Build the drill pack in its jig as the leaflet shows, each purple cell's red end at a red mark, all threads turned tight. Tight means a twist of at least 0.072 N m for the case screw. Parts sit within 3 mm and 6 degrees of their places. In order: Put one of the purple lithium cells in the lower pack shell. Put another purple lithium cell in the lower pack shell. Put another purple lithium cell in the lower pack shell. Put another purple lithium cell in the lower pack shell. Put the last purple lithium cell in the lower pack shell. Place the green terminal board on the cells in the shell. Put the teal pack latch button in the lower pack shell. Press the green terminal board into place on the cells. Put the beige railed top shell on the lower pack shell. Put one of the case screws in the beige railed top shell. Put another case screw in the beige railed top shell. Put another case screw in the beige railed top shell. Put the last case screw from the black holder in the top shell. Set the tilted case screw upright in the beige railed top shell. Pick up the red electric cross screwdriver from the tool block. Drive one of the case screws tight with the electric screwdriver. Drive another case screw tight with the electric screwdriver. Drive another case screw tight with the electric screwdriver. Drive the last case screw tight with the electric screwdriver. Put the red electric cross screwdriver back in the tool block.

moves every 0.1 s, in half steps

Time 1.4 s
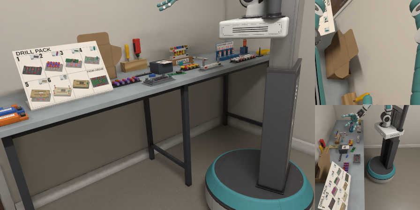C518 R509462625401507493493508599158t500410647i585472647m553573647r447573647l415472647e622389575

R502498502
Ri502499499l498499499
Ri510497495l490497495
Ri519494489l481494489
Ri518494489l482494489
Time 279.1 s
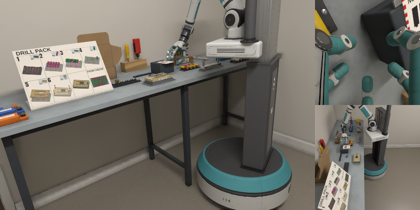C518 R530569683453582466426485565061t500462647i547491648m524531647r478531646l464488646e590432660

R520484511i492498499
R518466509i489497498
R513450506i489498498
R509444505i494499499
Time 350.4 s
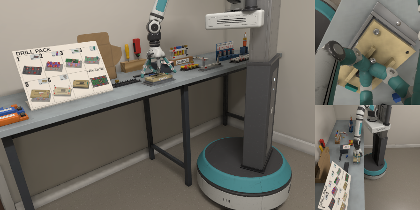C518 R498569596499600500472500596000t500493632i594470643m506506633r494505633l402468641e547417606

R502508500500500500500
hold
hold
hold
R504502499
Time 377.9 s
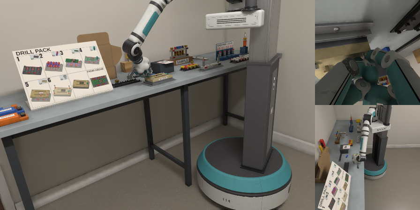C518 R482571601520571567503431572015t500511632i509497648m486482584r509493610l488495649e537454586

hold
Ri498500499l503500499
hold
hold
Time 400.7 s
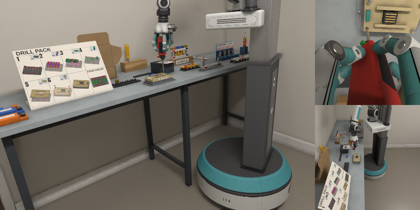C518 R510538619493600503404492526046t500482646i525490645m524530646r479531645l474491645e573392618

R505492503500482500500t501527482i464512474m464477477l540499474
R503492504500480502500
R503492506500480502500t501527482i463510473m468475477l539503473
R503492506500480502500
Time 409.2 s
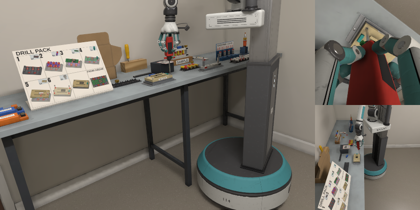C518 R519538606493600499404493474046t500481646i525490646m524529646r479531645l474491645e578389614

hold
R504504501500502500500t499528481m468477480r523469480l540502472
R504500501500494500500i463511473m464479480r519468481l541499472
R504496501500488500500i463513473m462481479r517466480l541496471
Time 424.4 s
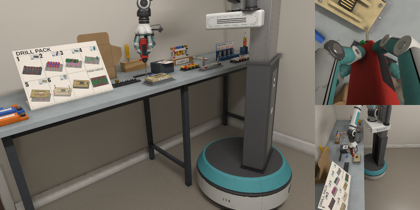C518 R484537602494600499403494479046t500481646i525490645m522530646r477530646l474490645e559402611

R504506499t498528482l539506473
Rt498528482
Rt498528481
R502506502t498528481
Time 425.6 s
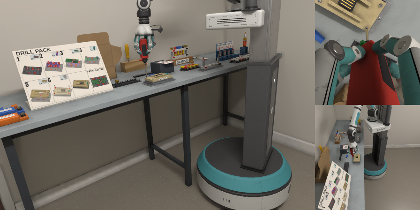C518 R484537602494600499403494479046t500481646i525490645m522530646r477530646l474490645e559403611

Rt498528481
Rt498528482
Rt498528482
Rt498528482
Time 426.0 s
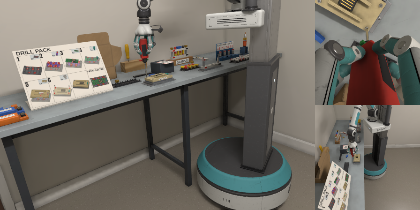C518 R484538602494600499403494479046t500481646i525490645m522530646r477530646l474490645e559403611

Rt498528482
Rt498528482
Rt498528482
Rt498528482
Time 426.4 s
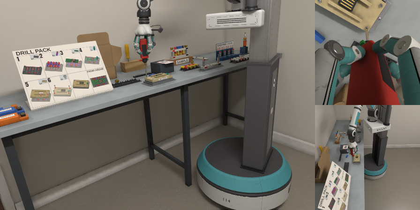C518 R484538602494600499403494479046t500481646i525490645m522530646r477530646l474490645e559403611

Rt498528482
Rt498528482
Rt498528482
Rt498528482
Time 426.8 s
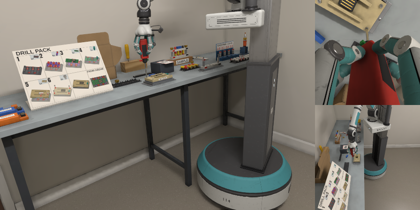C518 R484538602494600499403494479046t500481646i525490646m523529646r478530646l474490645e559403611

R502504500t498528481
Rt498528481r527472479
Rt498528481m473474480l539505473
Rt498528481i462505474r526472479
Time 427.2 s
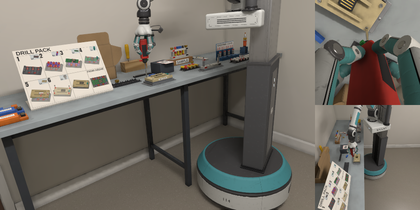C518 R483538602494600499403494478046t500481646i525490645m523529646r478530646l474491645e559403611

Rt498528481
Rt498528481m472475480
Rt498528481r525471479l540504473
Rt498528481r523470479l541502472
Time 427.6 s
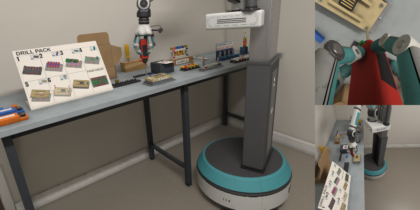C518 R483538602494600499403494477046t500481646i524487645m527527646r482532645l474493645e559403611

Rt499528481i463508474m468478480r521469479l541500471
Rt499528481i464510475m466480480r519468479l541498472
Rt499528481i464511475m464481480r517467480l541496473
hold
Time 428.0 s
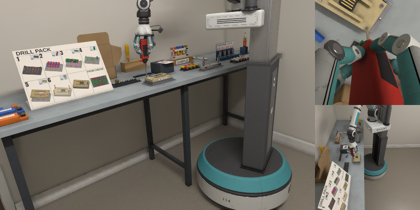C518 R483538602494600499403494477047t500481646i524487645m528526646r483533645l474494645e559403611

R504504499500502502500t499528481i465512475m463482480r516466480l540495473
R504500499500494502500
R504498501500488502500t499528481i465513475r516466479l541494472
R504498501
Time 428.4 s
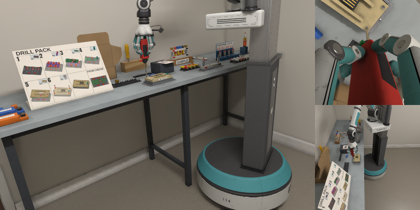C518 R483538602494600499405494468046t500481646i525489646m525528646r480531645l474491645e559403611

Rm465481480l541496473
R504498501498504500500
hold
Ri465512475m465481479r518467479l541496472
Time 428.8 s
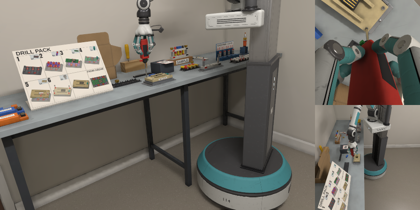C518 R484538602494600498406494468046t500481646i525489646m525528646r480530645l474491645e559403612

R502496502500504502500
R502494502500496502500
R502492502500488502500
R503492504500484502500
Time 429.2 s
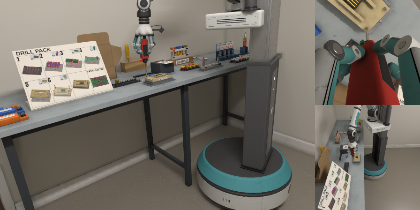C518 R484538602494600498409494459046t500481646i525491646m521530646r476528645l474488645e559403612

R503492504498484500500
R500494502498484500500i464509475m470478480r523470480l540501473
R500494502500484502500
R500494502500484502500t499529481i463505475m475476481r527473480l540505473
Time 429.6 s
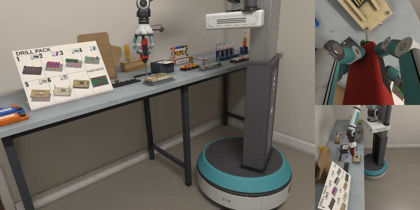C518 R484538602495600497416494446047t500481646i525494645m515533645r471525645l474485646e559403612

R502494502498484502500t499529481m477474482r530474480l539507473
R502494502498482502500t499529481i463502475m480473482r532476480l539509473
R502494502500480502500t499529481i463500475m481472482l539510473
R502496502500480500500t499529481i462500474m482471482r534477479l539511473
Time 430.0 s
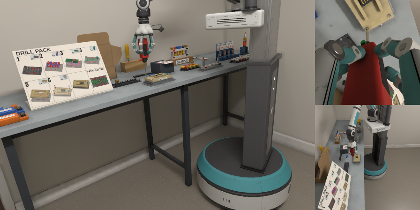C518 R483537602495600496425494434047t500481646i524495645m515533645r470525645l474485646e559403612

R502496502500484500500t498529481i462499474m482471482r534478479
R502492502500490502500t498529481i462499474m482471482r535478479l538512473
R502490500t498529481i462499474m482471482
R504492499t498529481l539511472
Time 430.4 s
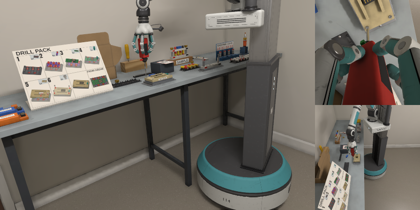C518 R483536602495600496430493429046t500481646i524491645m520530646r475528646l474488646e559402613

Rt498529481l541510470
Rt498529480
Rt498529481
R502494502t498529481m475475482r527474480l541508470
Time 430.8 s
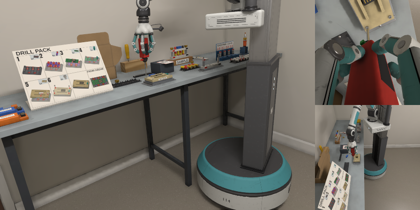C518 R483536602495600496430493429046t500480646i525489645m523529646r478529646l474490646e559402613

R502484502t498529481l541507470
R502476510498504500500t498529481
R499476545499518506500t498529480
R494478578500530514500t498529480
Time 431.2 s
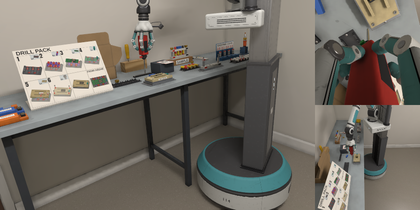C518 R482533609491600496424491436046t500481646i525489645m523529646r478529646l474490646e562400615

R492482590500536526500t498529480i462504474
R494488588500538536500t498529480
R497490580500538540500t498529480
R496490578498538539500t498529480m474476482
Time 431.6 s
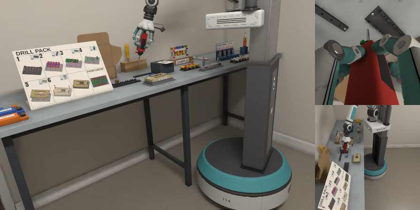C518 R479531628465594501414468460046t500481646i525489645m523529646r478529646l474490646e568395622

R493488584496540527500t498529480
R491488593492544515500t498529480
R487488597490546512500t498529480
R489488597487548510500t498529480
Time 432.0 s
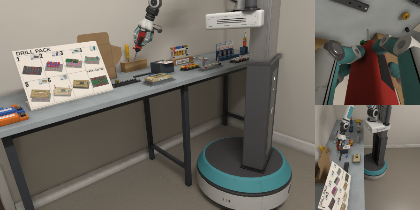C518 R475529649455589509411456493046t500481646i525489645m523529646r478529646l474490646e569395628

R491488597487548508500t498529480r526473480
R489486597487546510500t498529480
R489486597488546512500t498530480l541506470
R491488597487544508500t498530480
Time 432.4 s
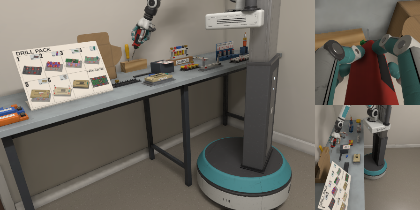C518 R472527670453587516418451530046t500481646i525489645m522529646r478529646l474490646e568398636

R489486595486542498500t498530480
R489488593484542486500t498530480
R488488587482538475500t498530480
R489488581479534469500t498530480
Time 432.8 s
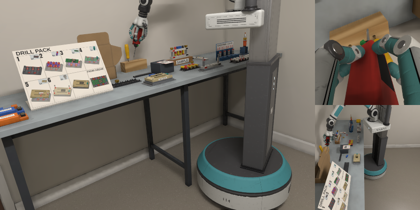C518 R469525690472595516426468559046t500481646i525489645m522529646r477529646l474490646e563404644

R488486577481532471500t498530480
R488486577485530472500t498530480
R489486573489528480500t498530480
R492488566494526487500t498530480
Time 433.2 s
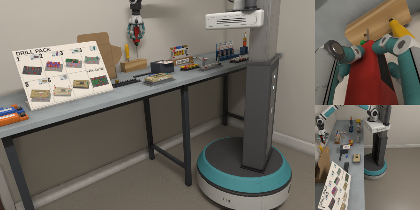C518 R466523706493599509438489577046t500481646i525489645m522529646r477529646l474490646e554419654

R496492551497518492500t498530480
R498500535499510496500t498530480
R499500518t498530480
Rt498530480
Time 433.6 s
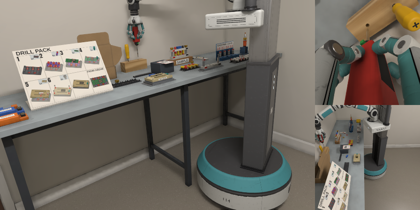C518 R465524713497600508443491582046t500481646i525489645m522529646r477529646l474490646e550428659

Rt498530480
Rt498530480
Rt498530480
Rt498530480
R504504501t498530480i462504475
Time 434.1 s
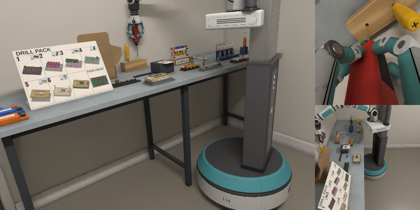C518 R465524713497600509443491582046t500481646i525489645m522529646r477529646l474490646e550427659

R504518501t498530480
R504524501t498530480
R502518502t498530480
R502512500t498530480
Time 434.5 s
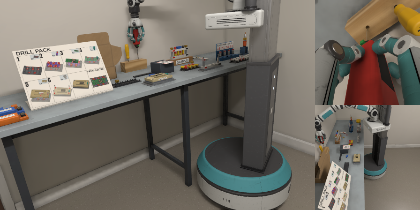C518 R465529713497600509443491582046t500481646i525489646m522529646r477529646l474490646e549430659

R504510499t498530480
R504508499t498530480
Rt498530480
Rt498530480
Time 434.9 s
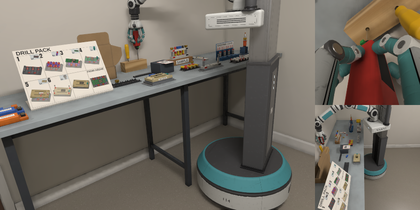C518 R465531713497600509443491582046t500481646i525489646m522529646r477529646l474490646e549431659

Rt498530480
Rt498530480
R504508501t498530480
R504532501t498530480m474476483
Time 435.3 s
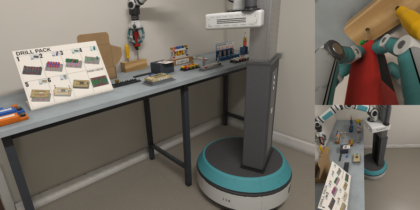C518 R465533713497600508443491582046t500481646i525489646m522529646r477529646l474490646e549431660

R502548502t498530480
R502546500t498530480l541506469
R504536499t498530479
R504524499t498530480
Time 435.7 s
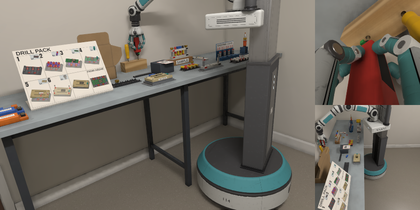C518 R465543713497600508443491582046t500481646i525490646m522529646r478529646l474490646e547437661

R504514501t498530480l540505471
Rt498530480
Rt498530480
Rt498530480l541506470
Rt498530480
R502498500500500500500t499518490i478505488m486485492r516484491l525505486
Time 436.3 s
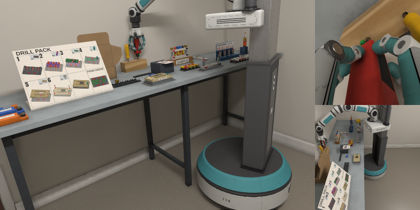C518 R465545713497600508443491582046t500481646i525490646m522529646r478529646l474490646e547438661

Rt500502499i497500499m498498499r502498499l503500499
Rt500499500i500499500m500501500r500501500l500499500
Ri500499500l500499500
Rt500499500i500499500m499500500r500500499l500499500
Rm500501500r500501500l500499500
Rt500496500i503498500m502503500r498503500l497498500
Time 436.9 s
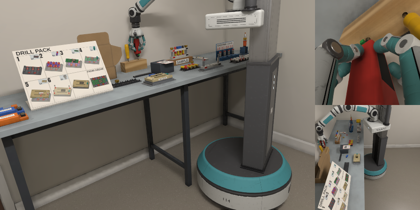C518 R465545713497600508443492582052t500478647i528489646m524531646r476531646l471489646e546438661

Rt500488499i508498500m504507500r496507501l491498500
Rt500481499i513497500m506510500r494510501l487497500
Rt500482499i513497500m506510500r493511500l487497500
Rt500486500i512497500m507510500r493510500l488497500
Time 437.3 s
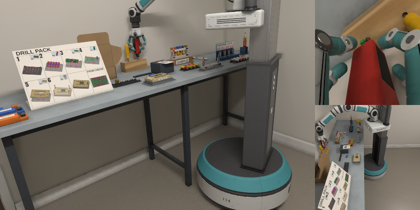C518 R465545713497600508443491582076t500461646i538487646m529540647r471540647l461486646e546438661

Rt500492500m504507500l493498500
Ri504500500m502503500r498503500l497500500
hold
Rm499499500r501499500l501501500
R504496501m499498500r502498500
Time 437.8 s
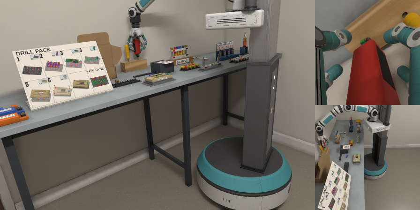C518 R465545713497600508443491582091t500453646i545486646m533545647r466546647l454485646e546438661

Rm498497500r502497500
R504494499m498497500r502497500
R504492499m498497500r502497500
R502490500m498497500
